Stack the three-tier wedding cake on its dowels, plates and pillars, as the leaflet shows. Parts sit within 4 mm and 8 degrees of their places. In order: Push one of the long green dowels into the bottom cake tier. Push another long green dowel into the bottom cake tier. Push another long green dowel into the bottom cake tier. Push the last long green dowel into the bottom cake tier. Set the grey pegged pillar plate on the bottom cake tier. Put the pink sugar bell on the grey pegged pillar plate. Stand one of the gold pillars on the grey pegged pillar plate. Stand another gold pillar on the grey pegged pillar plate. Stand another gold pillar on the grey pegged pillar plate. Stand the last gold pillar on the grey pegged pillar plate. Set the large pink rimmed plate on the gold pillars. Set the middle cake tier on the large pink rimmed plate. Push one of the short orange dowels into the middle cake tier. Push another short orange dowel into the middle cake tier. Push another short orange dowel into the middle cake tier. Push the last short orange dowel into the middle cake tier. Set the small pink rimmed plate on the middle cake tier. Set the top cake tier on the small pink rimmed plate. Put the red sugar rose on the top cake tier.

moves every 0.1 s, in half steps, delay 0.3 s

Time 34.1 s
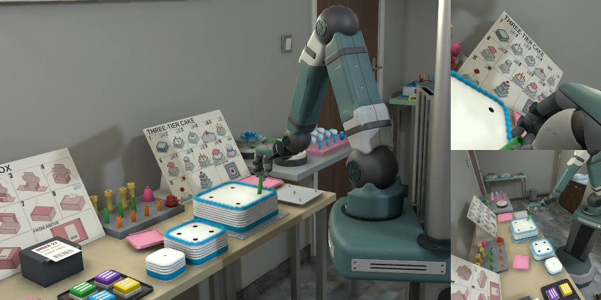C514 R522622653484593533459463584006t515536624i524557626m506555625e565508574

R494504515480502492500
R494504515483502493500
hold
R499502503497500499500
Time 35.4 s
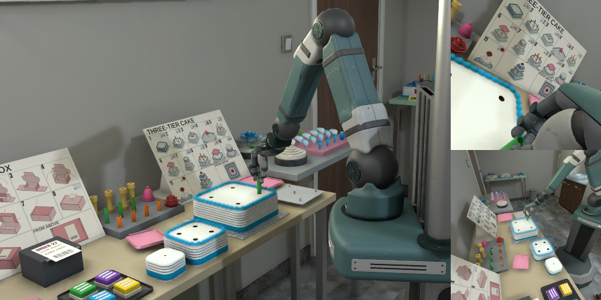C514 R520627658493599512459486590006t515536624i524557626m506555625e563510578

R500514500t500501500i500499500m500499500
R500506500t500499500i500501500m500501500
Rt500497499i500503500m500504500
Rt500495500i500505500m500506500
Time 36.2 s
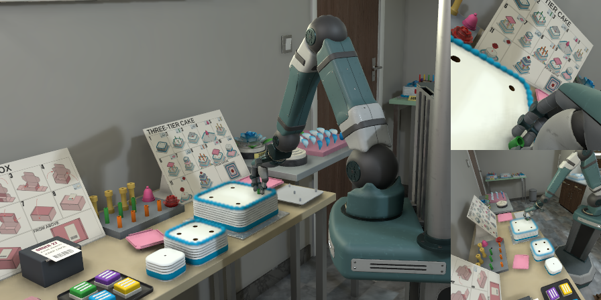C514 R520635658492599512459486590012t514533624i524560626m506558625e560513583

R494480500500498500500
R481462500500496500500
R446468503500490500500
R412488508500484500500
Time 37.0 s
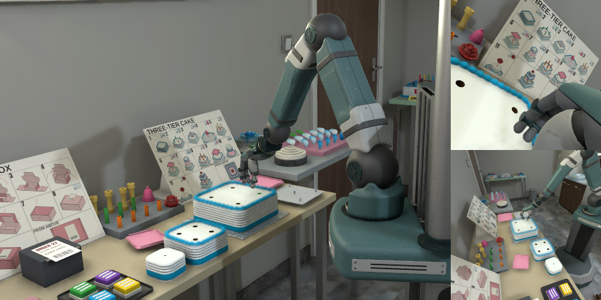C514 R509629658492599512452486587022t515529624i524565626m506565625e558513581

R386502506501484502500
R388502505501484502500
R388502506503486501500
R388502505501486502500
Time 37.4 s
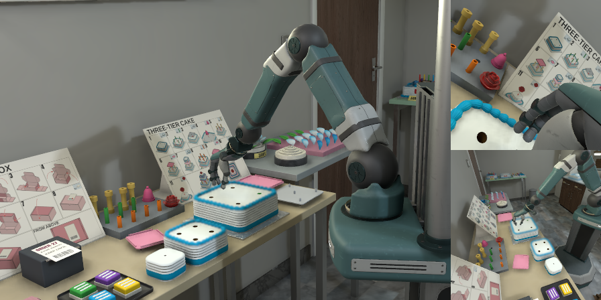C514 R482630661491599510439487578022t515529624i524565626m506565625e545521586

R390502505500486500500
R391500507502488499500
R391502507501488502500
R391502507501490502500
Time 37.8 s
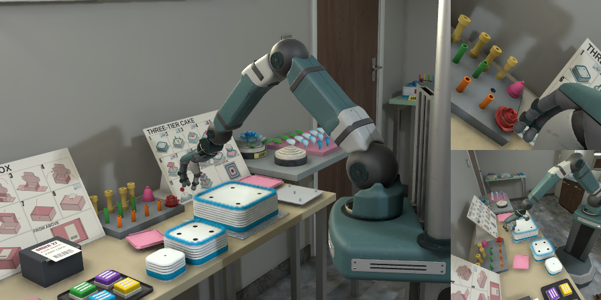C514 R461630662490599509432486572022t515529624i524565626m506565625e536528589

R391502507501490502500
R397502507503490501500
R419502504503492501500
R444500504501496502500
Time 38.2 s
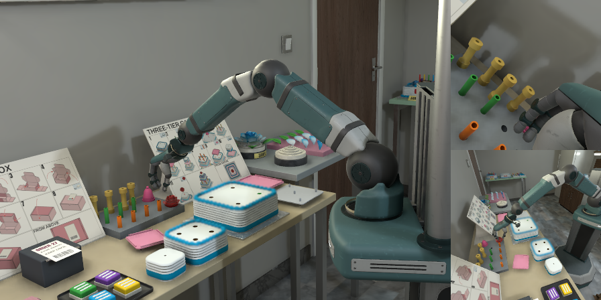C514 R434630664490599508425487565022t515529624i524565626m506565625e522545592

R469498502501498502500
hold
hold
hold
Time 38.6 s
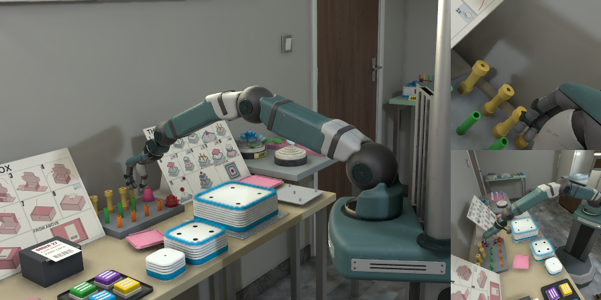C514 R419631665490599508422487561022t515529624i524565626m506565625e516557593

R497520503
R495538504
R495542504
R497534503t500504500i500494499m500496500
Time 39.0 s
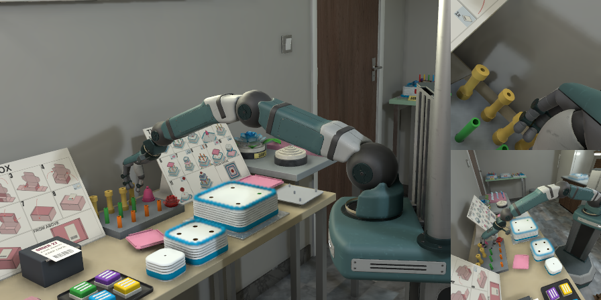C514 R418631665489599509422486561022t515529624i524565626m506565625e515560594

R499522503
R500510500t500504500i500494500m500495500
R500504500t500504500i500496500m500495500
Ri500496500m500495500
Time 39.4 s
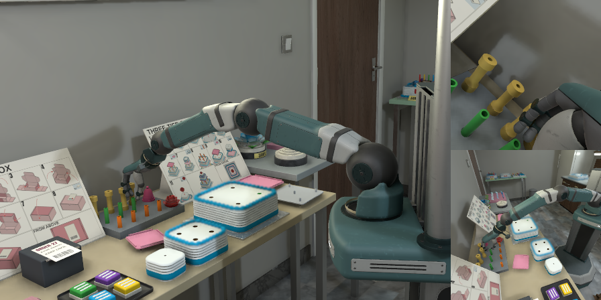C514 R417639665489599508422486561020t515529624i524564626m506564625e514564595

Rt500504500i500495500m500495500
Rt500499500i500495500m500495500
Rt500501500i499500500m500499500
Rt500506498i499499499m500499499
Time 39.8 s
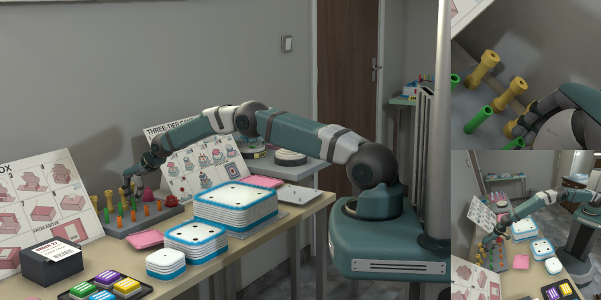C514 R416640666489599509422486561009t515534624i524557625m506558625e514565595

Ri499500499
R500490500t500508498i500498499m500497499
R500470500t500506499i499497499
R502446499t500505499
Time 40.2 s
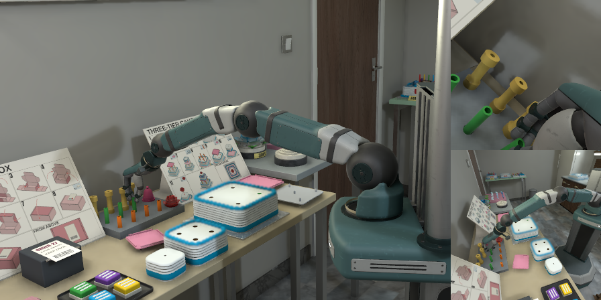C514 R416640666489599509422486561008t515533625i524556625m506556626e514565595

R502424499m500496498
R511416496
R534418487500502500500
R558436479503502501500
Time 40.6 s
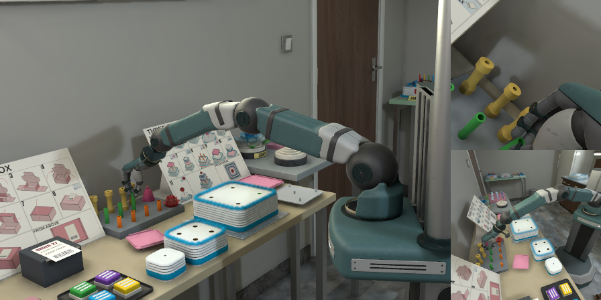C514 R417632666489599509422486561006t515535624i524556625m506556626e515560594

R581466471504504505500
R594490465504506505500
R599500463504506505500
R599502463504506505500
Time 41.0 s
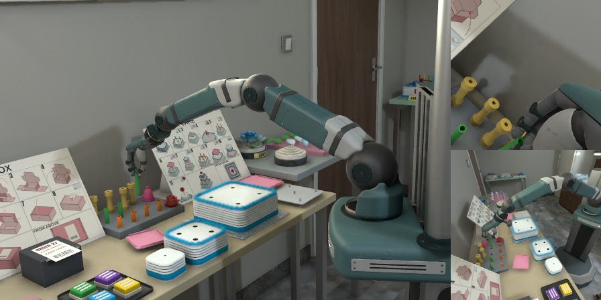C514 R424617663488599510423485561006t516535624i523556625m506556625e521545590

R597502463503506503500
R597502463503506503500
R598502465503506503500
R600502465503508503500
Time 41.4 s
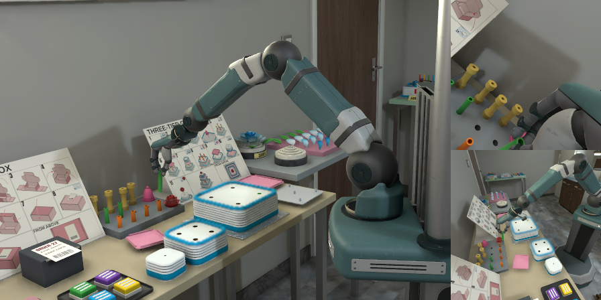C514 R445616655483598514426478564006t516535624i523556625m506556625e534525583

R598502465503508503500
R598502465505508503500
R598504465505508503500
R591504470503510503500
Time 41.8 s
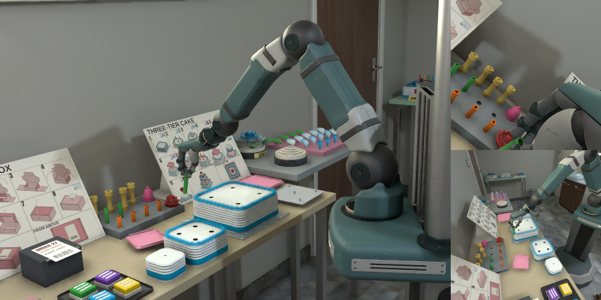C514 R469616646480596519431473568006t516535624i523556625m506556625e549512574

R578506474503508503500
R568508477503508503500
R563512479503508501500
R557514481503506501500
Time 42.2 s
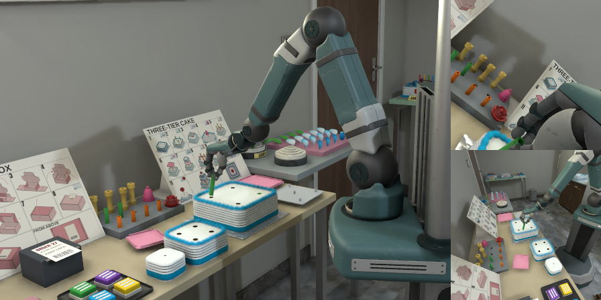C514 R487616640479595523436468570006t516535624i523556625m506556625e557508568

R546512485503506501500t498505498i500498499m500498499
R533510491
R516506497500502500500
Rt499505499i500498500
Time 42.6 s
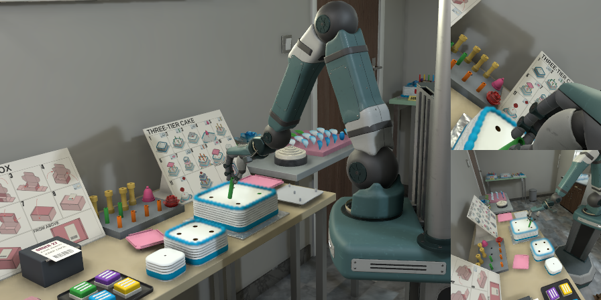C514 R500618635478594527441465573006t516535624i523556625m506556625e562505564

R500500500t499504499i500499500
hold
R500502500
R501508502497500499500t500504499
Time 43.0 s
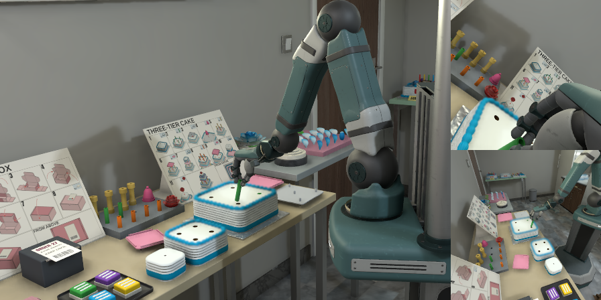C514 R505619634478593528443464574006t515535624i524556625m506556625e563505564

R501510502497500497500
R501510502
R502508499
R505506496
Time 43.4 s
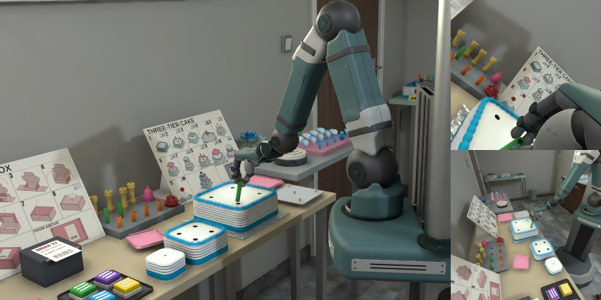C514 R505620634478594528443465574006t515535624i524556625m507556625e563505564

R503502497497500497500
R496500506491498490500
R489502512485498486500
R487504513482498485500
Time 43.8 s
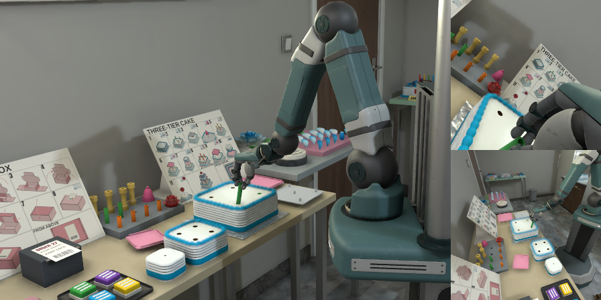C514 R505622633479594527442466574006t515535624i524556625m507556625e562506566

R487504513484496484500
R487504513487496485500
R490504509490498489500
R496502506
